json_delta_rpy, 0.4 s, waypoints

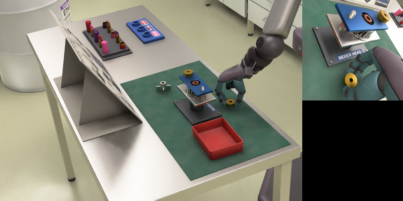R 459 46 25, 0 0 -100, 61 -79 0, 22, tips 15 28 124, 23 65 125, 6 65 125, -11 43 56, -22 41 51. Base. Camera 1104 1179 903, -27 -79 -55, -92 38 -10

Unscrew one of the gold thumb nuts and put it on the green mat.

{"arm": {"position": {"x": 0.2, "y": -0.3, "z": -10.6}, "rotation": {"roll": 0.0, "pitch": -0.1, "yaw": -1.9}, "grip": 0.07, "thumb": {"thumb_x": 1.0, "thumb_y": 15.2, "thumb_z": -4.2}, "index": {"index_x": -1.3, "index_y": -8.4, "index_z": -2.5}, "middle": {"middle_x": -0.1, "middle_y": -7.0, "middle_z": -2.8}, "ring": {"ring_x": 0.7, "ring_y": -0.4, "ring_z": -0.1}, "little": {"little_x": 0.8, "little_y": -0.8, "little_z": 0.4}}, "base": {"forward": 0.1, "left": -0.1, "turn_left": 0.0}}
